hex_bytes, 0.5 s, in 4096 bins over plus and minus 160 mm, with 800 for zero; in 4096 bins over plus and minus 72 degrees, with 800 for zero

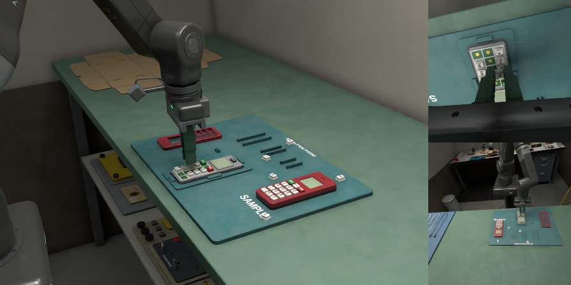R -78 460 986, 0 100 1, -32 0 95, 12. Base. Camera 507, -3 40 91, 100 6 0

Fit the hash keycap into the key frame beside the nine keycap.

90E6B381E804805770E94800800800
